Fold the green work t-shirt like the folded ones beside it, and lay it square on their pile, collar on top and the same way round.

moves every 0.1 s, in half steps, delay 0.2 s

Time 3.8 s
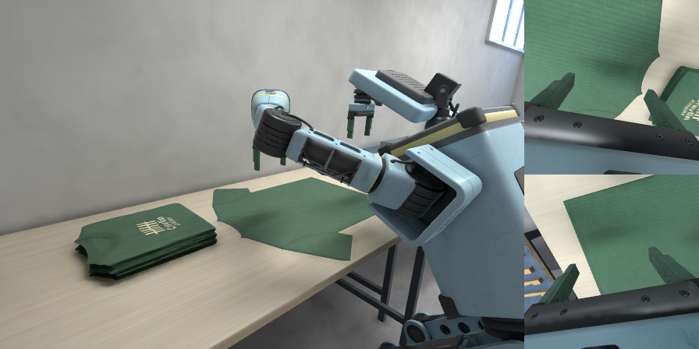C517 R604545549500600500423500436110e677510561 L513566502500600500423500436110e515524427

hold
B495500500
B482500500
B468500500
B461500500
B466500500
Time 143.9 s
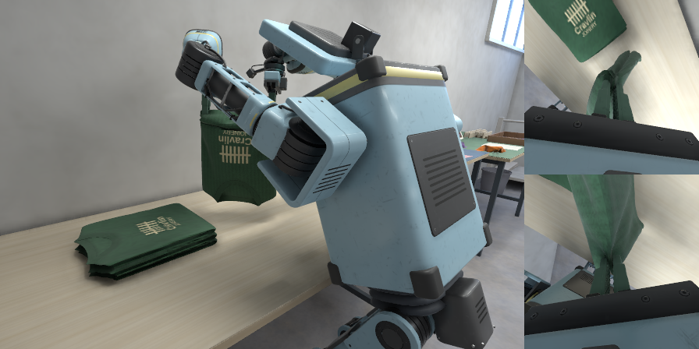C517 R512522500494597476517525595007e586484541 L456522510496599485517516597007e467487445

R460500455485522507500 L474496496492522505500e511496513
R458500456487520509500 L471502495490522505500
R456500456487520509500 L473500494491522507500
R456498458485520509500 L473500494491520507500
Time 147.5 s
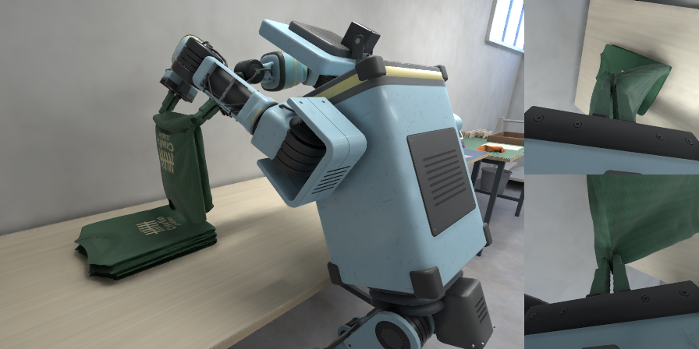C517 R461522455438561451543579544007e562488522 L424522498454582466559557557007e466486443

hold
hold
hold
hold
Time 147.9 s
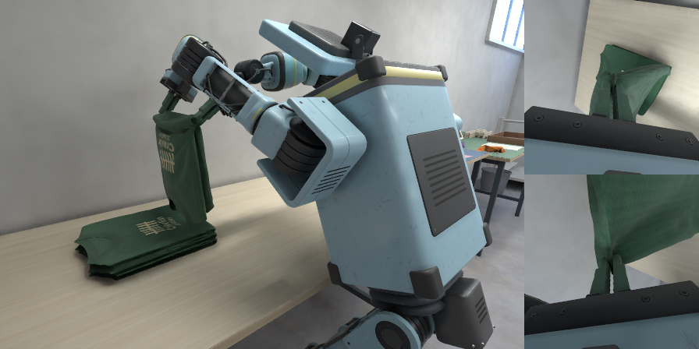C517 R461522455438561451543579544007e562488522 L424522498454582466559557557007e466486443

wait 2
B500502500
B500506500
B500510500
B500514500
B500518500
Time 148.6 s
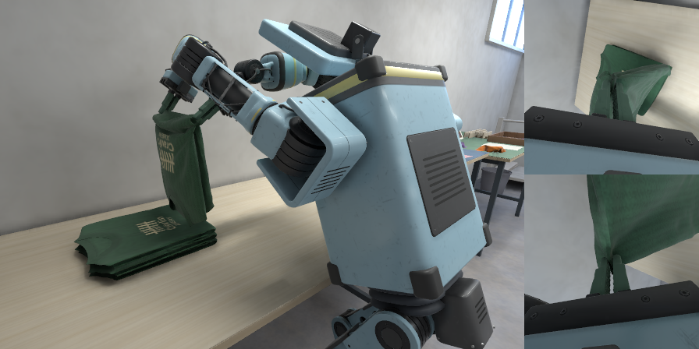C517 R461522454437561451542579544007e561488521 L423522498454582466559557557007e465486442

B500521500
B500524500
B500528500
B500531500
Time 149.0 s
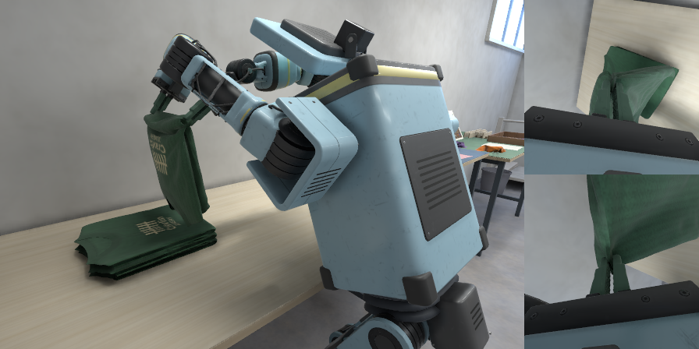C517 R455522450438561451542579544007e555488517 L417522493454582466559557557007e460486437

B500532500
B500534500
B500536500
B500537500
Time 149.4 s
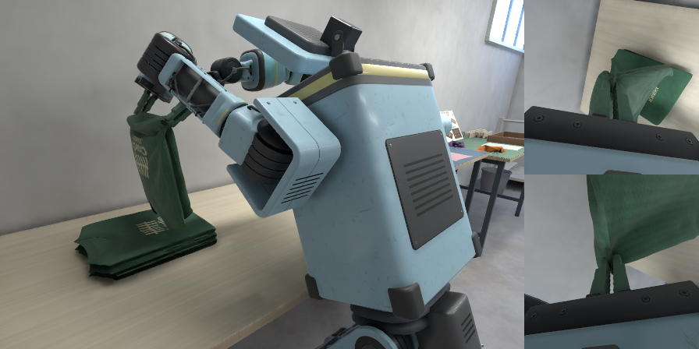C517 R445522441438561451543579544007e545488508 L407522484454582466559557557007e450486429

B500538500
B500538500
R500500500 B500537500
B500537500
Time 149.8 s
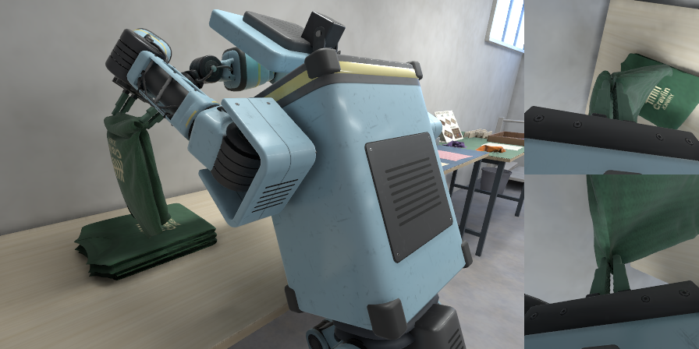C517 R432522431438561451543579544007e533488498 L395522474454582466559557557007e437486419

B500536500
B500534500
B500532500
B500529500
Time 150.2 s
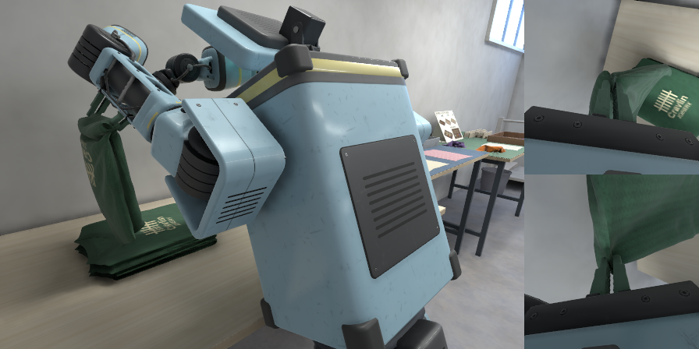C517 R420522421438561451543579544007e520488488 L382522464454582466559557557007e424486408

B500526500
B500523501
B500520501
B500516500
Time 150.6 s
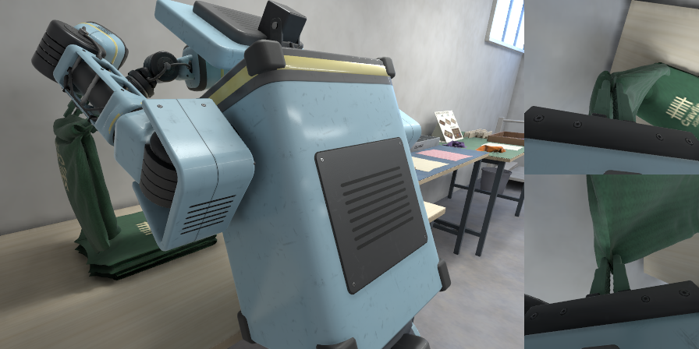C517 R409522412438561451543579544007e510488479 L372522455454582466559557557007e414486400

B500512499
B500508500
B500505500
hold
